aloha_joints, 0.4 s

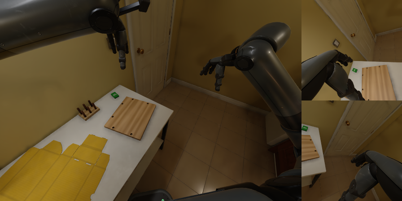R joints 13 65 13 131 62 -96 35, 501 -343 1206, 0 0 -100, 100 0 0, 96, tips 17 -13 122, 29 106 123, 6 107 125, -18 107 121. L joints 97 58 -58 119 79 -97 80, 525 28 1326, 0 0 -100, -100 0 0, 96, tips 17 13 122, 29 -106 123, 6 -107 125, -18 -107 121. Torso joints 747. Base. Camera 131 -12 1503, 68 -10 -72, -15 -99 0
[1.701, 1.008, -1.020, 2.069, 1.375, -1.688, 1.404, 1.00, 0.017, 0.013, 0.122, 0.029, -0.106, 0.123, 0.006, -0.107, 0.125, -0.018, -0.107, 0.121, 0.227, 1.127, 0.224, 2.293, 1.085, -1.679, 0.610, 1.00, 0.017, -0.013, 0.122, 0.029, 0.106, 0.123, 0.006, 0.107, 0.125, -0.018, 0.107, 0.121, 0.747, 0.000, 0.000, 0.000]

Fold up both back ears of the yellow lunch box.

[1.698, 1.012, -1.018, 2.069, 1.376, -1.684, 1.399, 1.00, 0.017, 0.013, 0.122, 0.029, -0.106, 0.123, 0.006, -0.107, 0.125, -0.018, -0.107, 0.121, 0.236, 1.130, 0.211, 2.290, 1.082, -1.678, 0.616, 1.00, 0.017, -0.013, 0.122, 0.029, 0.106, 0.124, 0.006, 0.107, 0.125, -0.018, 0.107, 0.121, 0.747, 0.001, 0.000, 0.179]
